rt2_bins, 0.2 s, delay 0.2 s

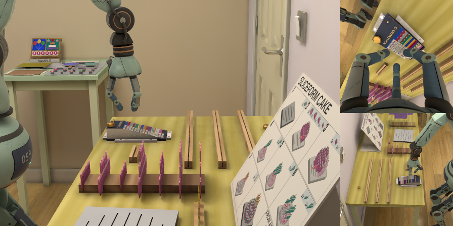R 351 84 105, 6 0 -100, 99 14 6, 36, tips 0 -26 147, 23 13 147, -22 13 146. Base. Camera 543 -1264 463, -5 96 -27, 100 5 -2

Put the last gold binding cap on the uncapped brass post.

0 148 131 138 125 123 157 190 128 128 128 128 128 128 128 128 128 128 128 128
